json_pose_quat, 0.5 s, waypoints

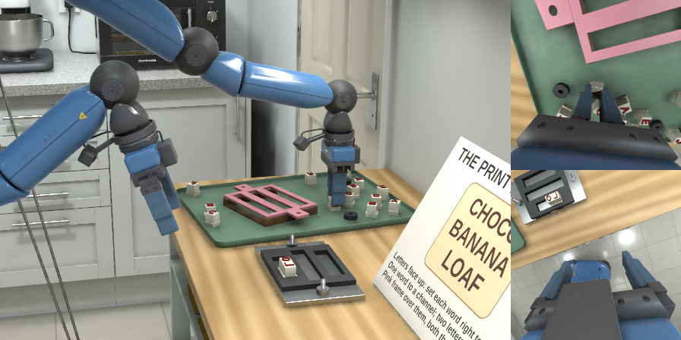R 404 -159 176, 34 6 -94, 17 -99 0, 94. L 660 359 32, 0 0 -100, -31 95 0, 19. Base. Camera 689 -1404 661, -11 95 -31, 99 12 0
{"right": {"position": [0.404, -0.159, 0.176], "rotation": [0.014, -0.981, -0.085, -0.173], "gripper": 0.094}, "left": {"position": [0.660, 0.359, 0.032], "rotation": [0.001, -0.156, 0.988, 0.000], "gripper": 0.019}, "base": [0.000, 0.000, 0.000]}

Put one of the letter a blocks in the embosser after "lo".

{"left": {"position": [0.658, 0.352, 0.072], "rotation": [0.001, -0.173, 0.985, -0.001], "gripper": 0.000}}
